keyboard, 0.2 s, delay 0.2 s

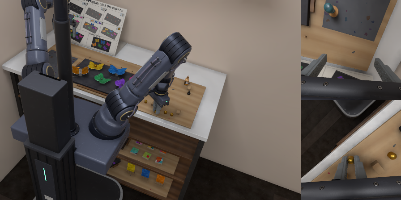R 166 1024 1110, 0 100 0, -56 0 83, 15. L -401 923 1610, 0 100 0, -99 0 17, 108. Base. Camera 1905, 9 65 75, 99 -13 0

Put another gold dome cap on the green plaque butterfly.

R> a35 r19 w24 x15
